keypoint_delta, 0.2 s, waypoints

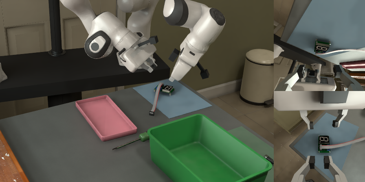R 81 716 1530, 74 60 -32, -41 1 -91, 19. L 164 713 1479, -44 88 20, -26 8 -96, 60. Camera 799, 2 47 88, 100 -3 0

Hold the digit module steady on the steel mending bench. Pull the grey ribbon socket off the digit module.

R502517499506491497506491497 L499512500488492503508504497
